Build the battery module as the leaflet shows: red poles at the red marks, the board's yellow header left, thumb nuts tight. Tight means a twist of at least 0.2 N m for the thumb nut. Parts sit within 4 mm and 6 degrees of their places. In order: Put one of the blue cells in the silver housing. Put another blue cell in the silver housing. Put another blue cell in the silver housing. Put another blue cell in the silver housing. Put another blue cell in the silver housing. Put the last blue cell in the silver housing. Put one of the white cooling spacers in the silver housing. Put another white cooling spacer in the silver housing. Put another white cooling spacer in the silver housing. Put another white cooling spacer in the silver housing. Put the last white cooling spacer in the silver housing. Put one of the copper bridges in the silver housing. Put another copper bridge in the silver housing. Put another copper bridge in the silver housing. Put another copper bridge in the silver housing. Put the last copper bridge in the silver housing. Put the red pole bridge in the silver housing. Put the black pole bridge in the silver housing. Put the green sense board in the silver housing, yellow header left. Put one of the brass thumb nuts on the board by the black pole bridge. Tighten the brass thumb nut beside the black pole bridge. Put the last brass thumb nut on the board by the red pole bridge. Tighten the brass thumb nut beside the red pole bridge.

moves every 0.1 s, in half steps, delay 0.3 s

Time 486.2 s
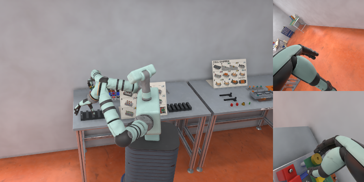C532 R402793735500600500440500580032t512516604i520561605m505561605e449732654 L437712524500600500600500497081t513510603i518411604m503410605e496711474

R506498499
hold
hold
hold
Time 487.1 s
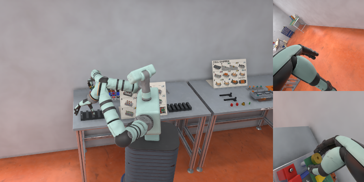C532 R403793735500600500440500580028t513520604i520559605m505562605e449732653 L437712524500600500600500497081t513510603i518411604m503410605e496711474

Rt503525489i498487496m499484494
Rt502521491
Rt502522490i498486496m499482493
hold
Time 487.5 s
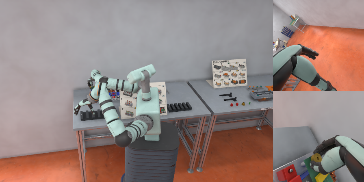C532 R402793735500600500440500580017t514529602i520556604m505559605e449732653 L437712524500600500600500497081t513510603i518411604m503410605e496711474

hold
R506496499500508500500
R506496499500530500500
R504496498500548500500
R504496501500556500500
R506496502500558500500
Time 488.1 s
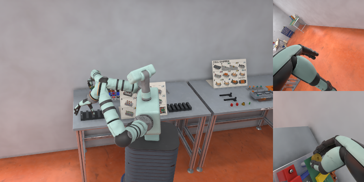C532 R402793735500600500444500583016t514529603i520556605m505559605e449734652 L437712524500600500600500497081t513510603i518411604m503410605e496711474

R507496500500560500500
R510496500500560500500t508523490i498490497m499480492
R513496502501560498500
R514496500501552498500t505520491i498493497m498478491
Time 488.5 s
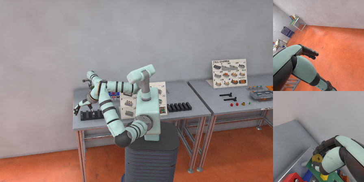C532 R401793735500600499482501598016t508529602i520553604m506561606e448741651 L436712524500600500600500497081t513510603i518411604m503410605e496711474

R518494498501530498500t501520490i498490496m498477492
R518494498500512500500
Rt498516492
Rt497516492i498492497m497478492
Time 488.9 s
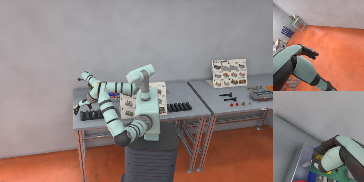C532 R400793735500600500520500598008t517534601i520549603m507561606e448744656 L436712524500600499600500497081t513510603i518411604m503410605e496711474

R508492496500500500500
Ri498491497m496477492
hold
Rt498517491i499491496m496478491
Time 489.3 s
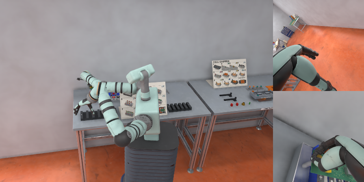C532 R400793736499600500522500598002t519538600i519547603m509559606e448744657 L436712525500600499600500497081t513510603i518411604m503410605e496711474

hold
Rt498515493i498492497m496480492
Rt496503499i499500500m497487495
Rt494485504i500509502m498498498
